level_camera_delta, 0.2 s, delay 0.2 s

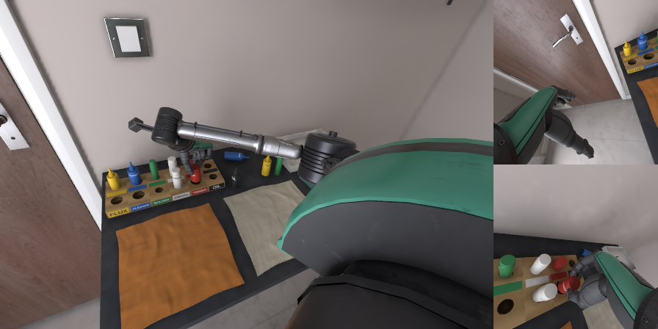R -121 439 511, 4 100 0, 30 -2 95, 23, tips 15 27 124, 24 64 125, 7 65 125, -10 43 56, -22 42 51. L -359 332 128, 0 100 0, 77 0 -64, 96, tips 15 12 123, 21 -106 124, 4 -106 125, -13 -107 122, -28 -104 102. Base. Head -50 35. Camera 524, 5 63 77, 100 -8 0

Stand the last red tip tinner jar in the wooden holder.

R500508500500500500485t501511498i499495499m500494498r500500500l501499500 L500500500
